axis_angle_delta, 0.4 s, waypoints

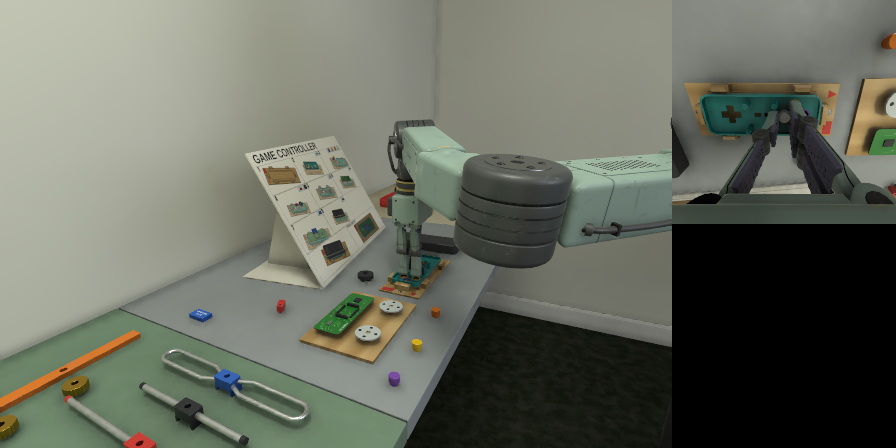R 615 -181 35, 0 0 -100, 41 91 0, 13. Base. Camera 657 561 342, 14 -95 -28, -99 -13 -4

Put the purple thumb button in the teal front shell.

position: 0.0 0.1 0.5; gripper: 1.8
base: 0.0 0.0 0.0
